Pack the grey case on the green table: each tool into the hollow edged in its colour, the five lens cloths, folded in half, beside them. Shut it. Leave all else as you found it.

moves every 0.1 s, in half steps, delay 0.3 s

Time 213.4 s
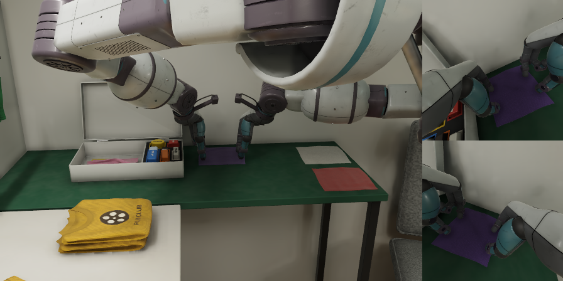C520 R524622568472596495495504600021t521529653i522586655m509555593e652566512 L492621568521598497505496400021t521470654i522414655m509446593e434518451

R498504496 L501504496
R499504492 L501504490
R500504487 L500504487
R500504487 L502504486i500501499
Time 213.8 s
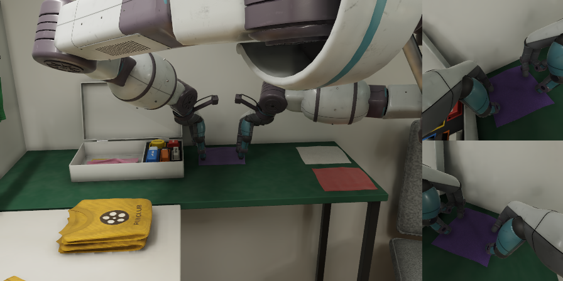C520 R524622568472596495495504600021t521529653i522588655m509555593e652566512 L492621568521598498505497400021t521470654i522412655m509446593e434519451

R502504486i500497499 L502504486
R500504487i500496499 L502504486i501503499
R500504487 L500504487i500504500
R500504487i500497500 L500504487
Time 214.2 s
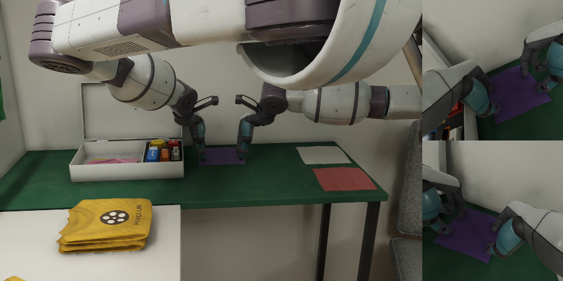C520 R524622565472596495495503600022t521529653i522589655m509555593e653566511 L492621566521598498505497400022t521470654i522411655m509446593e433519449

Li500504500
Ri500497500 Li501505499
R500504497 L500504497
Ri501496499
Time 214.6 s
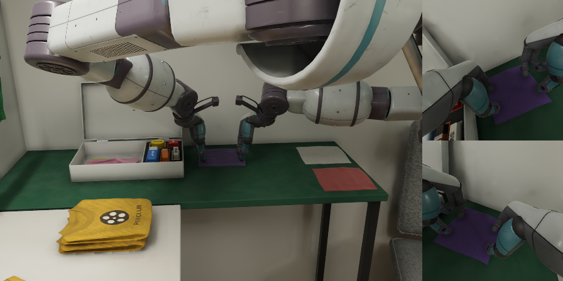C520 R524622564472596495495503600022t521529653i522588655m509555593e653567510 L492621564521598498505497400022t521471654i522411655m509446593e432519448

hold
R500502497i500496499 L501500498i500503500
R500496500i500497500 L500496500
R499492504500500500500 L500492503
R499492510503500500500i500501500 L498492509502500501500i500499500
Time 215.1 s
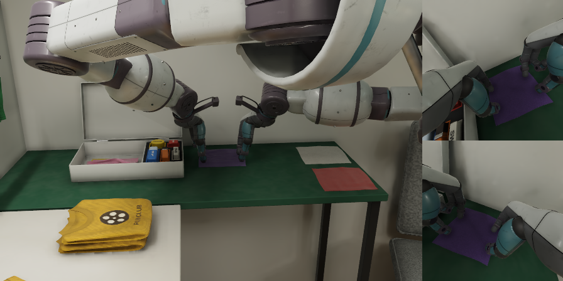C520 R524622563472596495495504600021t521529653i523586654m509555593e653567510 L492622564521598498505496400020t521471654i523414654m509446593e431519448

R501498511i500502500 L500498513503500500500i500498500e503496505
R500502513503500500500i499503500 L500502513503500500500i499497500e505500507
R500500513504500501500 L500502513504500501500e505504504
R498500512506500500500 L500502513506500500500e503506503
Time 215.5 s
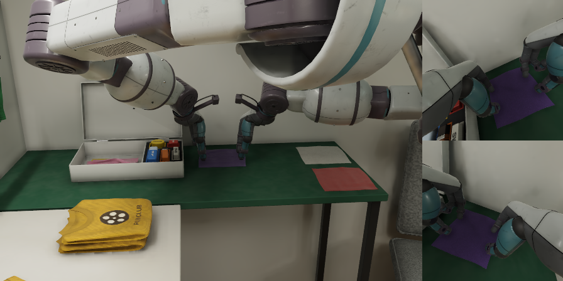C520 R524621565473596496495503600020t521529653i523585654m509555593e653567511 L492620565521598498505497400020t521471654i523415654m509446593e432518448

R499506510 L499506510e503508503
R498512506503500500500 L499512504e504510501
R499510504502500501500 L500510503502500501500e503508500
hold
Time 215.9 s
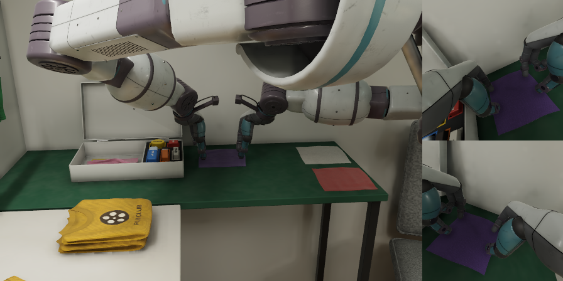C520 R524622568473596499495500600021t521529653i522587654m509555593e652567511 L492621568521598501505500400021t521471654i522413654m509446593e433519449

hold
hold
hold
R500504503t499502500i500499500 L500506503t501496500i500501501
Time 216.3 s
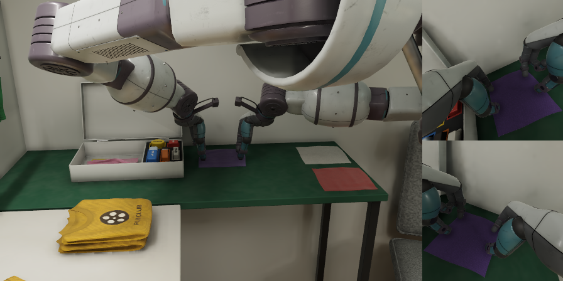C520 R523622568472596499494499600020t522530653i522587654m509555593e652567511 L492622568520598501505500400021t521470653i522413654m509446593e433520449

R500504506t499504500i500497500 L500506506t501494500i501504501
R499504507 L499506507
R499504507t499505500i500497501 L501506508t501492499i501507499
R499506510t499506500i500497501 L499506510m500500499
Ri501496500 Lt501490498i501508498m500500496
R499506507t500506499 L499506507t501490497i501507498
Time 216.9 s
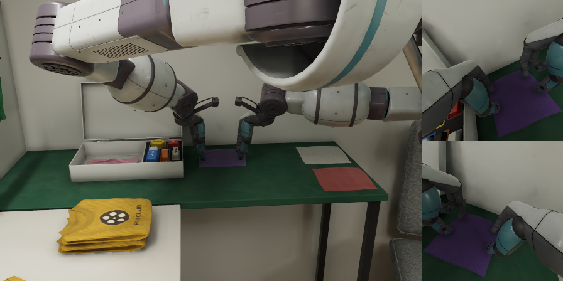C520 R523622568472596499494500600019t522530654i523585654m509555593e652567511 L492621569520598501505500400018t521469654i523416655m509446593e434520450

Rt500510498i501493499m500500497 Lt500491498m500500496
Rt500513497i501491498m500499496 Lm500500496
L499502502i500501500m500500496
Rt500508498m500500496 Lm500500496
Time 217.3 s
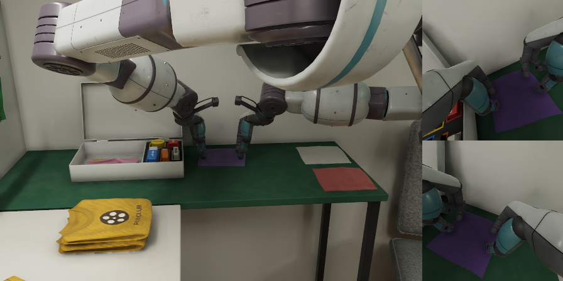C520 R523622569472596498494500600015t522532654i524580655m509555592e652567511 L492622570520598501505500400004t522460652i524426653m509445589e434520451

Rm500500496 Lt500497499i500501500m500500496
Rt499495502i499507502m500500499 Lt499505501i499494502m500501500
Ri499507502m500500506 Lt499506502i499494502m500500508
R500496500t499492502 L500496500t499507502
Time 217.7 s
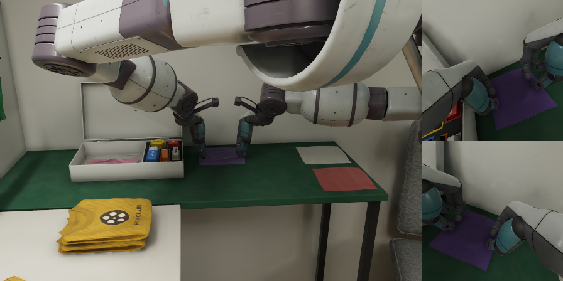C520 R523623570472596499495500600000t522542651i524572653m509554587e652567511 L492622570520598501505500400001t522458652i524427653m509445584e434520450

R501492498m500500503e503492505 L500492500t499506502
Rt499494501m500500501 L500492500t499505501m499500503
Rt499500500 Lt499500500
R500500500t500502500 Lt500498499m500500501
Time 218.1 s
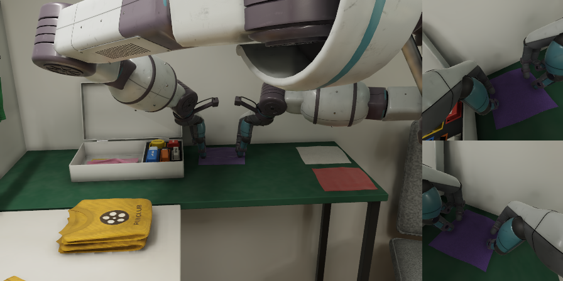C520 R523622570472596499495499600010t521536653i524579655m509554592e652567511 L492621570520598502505500400010t521464654i524421655m509445591e434520450

Rt501502499i500501500 L500500500i500499500
R500500500t500497500i499504500 Lt501503500i499495500
R500500497500502500500t500493500i499508500 Lt501507500i499492500
R500500494t500490500i498510500 L501500498498502499500t500510500i498490500
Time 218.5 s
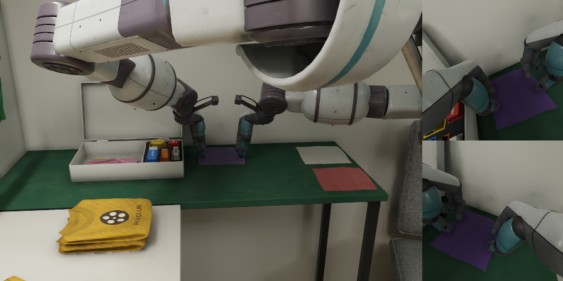C520 R523621570472596499495499600010t521536653i524579655m509554592e652566512 L492620570520598502505501400010t521463653i524421655m509446593e434519450

R500500494498502499500t500489500i498511500 Lt500511500i499489500
R500500494t500490500i499509500 L500500497499502502500t500510500i499491500
R498500496497502500500 L500502497499502502500
R498500496 L501500498498502499500
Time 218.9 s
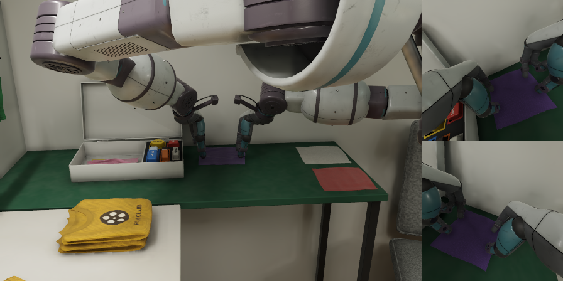C520 R523621569473596499496500600027t521525653i522591655m509554592e652566512 L492620570521598501504500400028t521475653i522408655m509446593e434519450

R500500497500502500500 L501500498498502499500
R501500496500502500500
R500500494 L501500498497502500500
R500498494498502499500
